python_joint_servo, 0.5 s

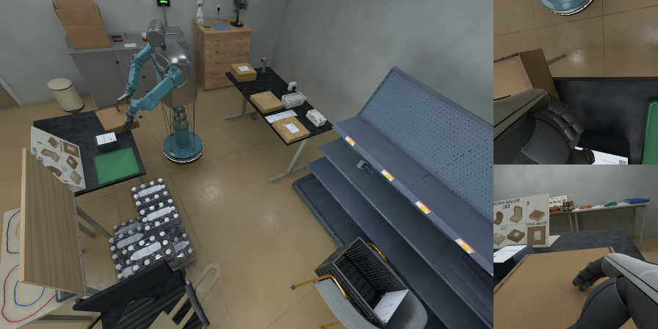R joints 45 40 -85 101 -12 -29 132, 461 -46 836, 10 74 -66, 99 -13 1, 75, tips 15 2 125, 21 91 125, 6 91 124. L joints 88 40 -123 109 27 -54 -34, 511 230 869, 81 41 -43, 12 60 79, 26, tips 15 -26 125, 21 -67 125, 4 -67 125. Torso joints 350. Base. Camera 428 1678 2104, -42 -46 -78, -85 50 16
right.servo_j([0.784, 0.706, -1.475, 1.766, -0.207, -0.514, 2.299])
right.gripper.move(0.075)
right.move_thumb(0.015, 0.002, 0.125)
right.move_index(0.021, 0.091, 0.125)
right.move_middle(0.006, 0.091, 0.124)
left.servo_j([1.536, 0.705, -2.146, 1.894, 0.480, -0.936, -0.586])
left.gripper.move(0.026)
left.move_thumb(0.015, -0.026, 0.125)
left.move_index(0.021, -0.067, 0.125)
left.move_middle(0.004, -0.067, 0.125)
torso.move(0.350)
base.move(0.000, 0.000, 0.000)

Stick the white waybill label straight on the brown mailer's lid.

right.servo_j([0.963, 0.792, -1.543, 1.836, -0.001, -0.502, 2.237])
right.move_index(0.022, 0.092, 0.125)
right.move_middle(0.004, 0.092, 0.126)
left.servo_j([1.471, 0.669, -2.192, 1.718, 0.426, -0.819, -1.185])
left.move_middle(0.004, -0.067, 0.126)
